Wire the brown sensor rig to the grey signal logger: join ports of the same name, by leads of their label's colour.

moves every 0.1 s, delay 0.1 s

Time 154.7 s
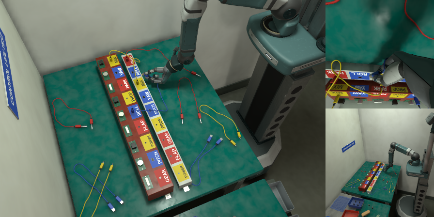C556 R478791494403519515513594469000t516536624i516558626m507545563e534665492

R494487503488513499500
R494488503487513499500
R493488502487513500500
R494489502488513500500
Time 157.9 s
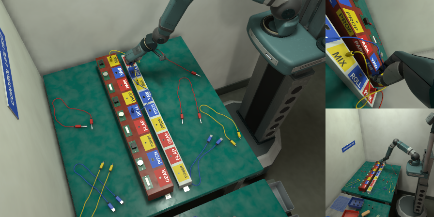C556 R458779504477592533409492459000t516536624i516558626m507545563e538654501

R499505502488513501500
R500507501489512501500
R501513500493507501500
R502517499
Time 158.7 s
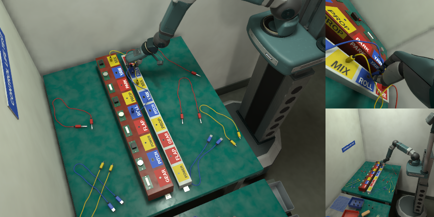C556 R458787504480596519403485479000t516536624i516558626m507545563e535661502

R500500500501499500500
R501501499505495501500
R501502497509491503500
R501502497510490504500
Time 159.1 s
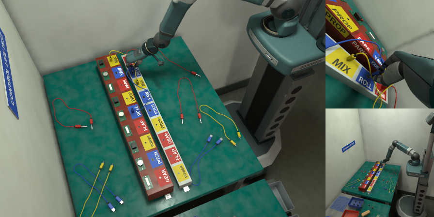C556 R458787504479595521404485476000t516536624i516558626m507545563e535661502

R501502497511490504500
R502502497511490504500
R502502497511491503500
R500503498507494502500
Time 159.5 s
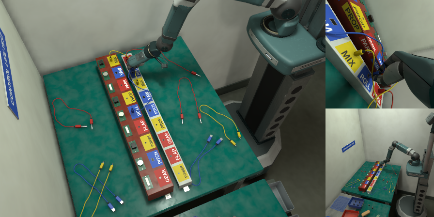C556 R459788503468589534411485457000t516536624i516558626m507545563e535663501

R500504499
R501503499
R502501499
R501501498
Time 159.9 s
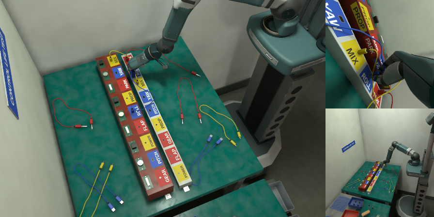C556 R459789503466587536413485453000t516536624i516558626m507545563e534664500

R500501497
R500501498499500499500
R501500499499501499500
R501500499497502499500
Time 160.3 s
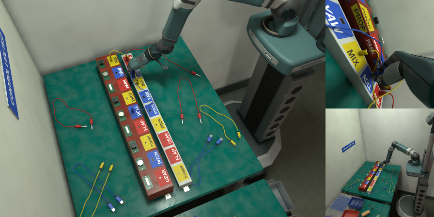C556 R459789502466587536413486453000t516537624i516558626m507545563e534664500

R501501499496503498500
R500501500497503498500
R500502501498502499500
R499503502
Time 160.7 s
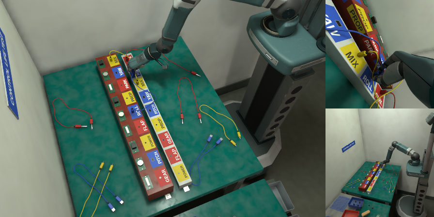C556 R459789502470589533411485457000t515537624i516558626m507545563e534664500

R499504504
R498504505
R498503504501500500500
hold
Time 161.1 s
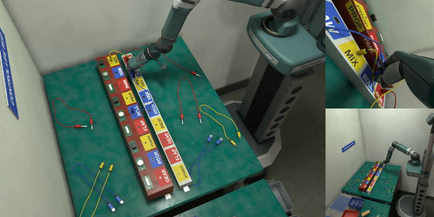C556 R459790503470589533410485458000t516537624i516559626m507545563e534665501

R499502502
hold
hold
R500503501t501516494i503482493
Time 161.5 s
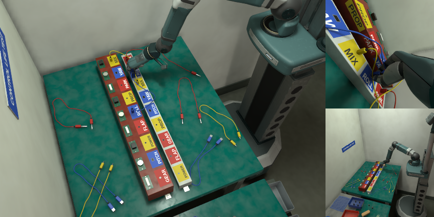C556 R458790504470589533411486458000t516537624i516558626m507545563e534665501

R500506502t502524490i505475489
R500508502t502525489i505474488
R500509501
R499508500
